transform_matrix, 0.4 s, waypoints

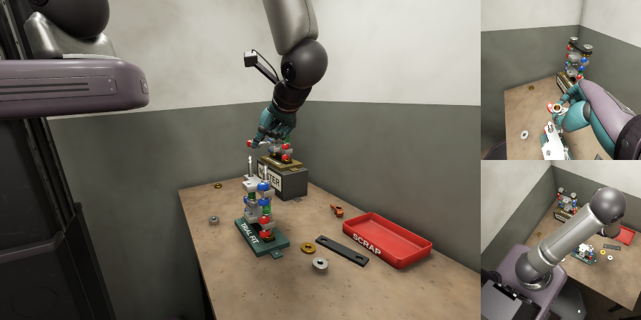R 402 -9 242, -39 38 -84, 70 72 0, 8, tips 16 31 124, 16 63 125, 7 45 63, -10 43 56, -22 42 51. Base. Camera 165 -512 372, 33 89 -30, 93 -36 -6
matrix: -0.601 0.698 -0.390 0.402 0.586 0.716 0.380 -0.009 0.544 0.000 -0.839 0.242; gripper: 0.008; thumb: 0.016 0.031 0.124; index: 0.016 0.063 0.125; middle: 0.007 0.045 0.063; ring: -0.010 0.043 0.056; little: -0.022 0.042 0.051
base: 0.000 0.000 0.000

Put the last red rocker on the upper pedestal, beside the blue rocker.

matrix: -0.594 0.717 -0.364 0.381 0.614 0.697 0.371 -0.021 0.520 -0.003 -0.854 0.235; gripper: 0.000; thumb: 0.018 0.046 0.119; index: 0.018 0.047 0.120; middle: 0.007 0.045 0.062; little: -0.021 0.042 0.051
